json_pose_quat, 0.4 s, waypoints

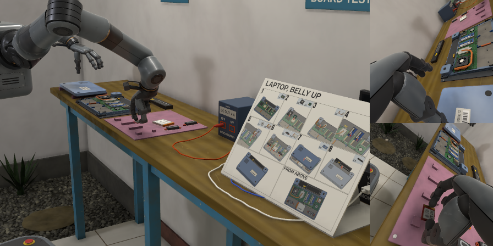R 396 -378 42, 0 -1 -100, 32 95 -1, 12, tips 17 26 108, 26 64 109, 6 44 66, -13 41 59. L 590 319 124, 11 -24 -97, -38 89 -26, 96, tips 17 13 122, 29 -106 123, 6 -107 125, -18 -107 121. Base. Camera -518 -1682 490, 63 73 -27, 76 -65 0
{"right": {"position": [0.396, -0.378, 0.042], "rotation": [0.001, 0.160, 0.987, -0.003], "gripper": 0.012, "thumb": [0.017, 0.026, 0.108], "index": [0.026, 0.064, 0.109], "middle": [0.006, 0.044, 0.066], "ring": [-0.013, 0.041, 0.059]}, "left": {"position": [0.590, 0.319, 0.124], "rotation": [0.031, -0.200, 0.971, -0.128], "gripper": 0.096, "thumb": [0.017, 0.013, 0.122], "index": [0.029, -0.106, 0.123], "middle": [0.006, -0.107, 0.125], "ring": [-0.018, -0.107, 0.121]}, "base": [0.000, 0.000, 0.000]}

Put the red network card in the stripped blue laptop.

{"right": {"position": [0.429, -0.313, 0.066], "rotation": [-0.005, 0.172, 0.985, 0.003], "gripper": 0.000, "thumb": [0.017, 0.029, 0.107], "index": [0.026, 0.060, 0.108], "ring": [-0.013, 0.042, 0.058]}}
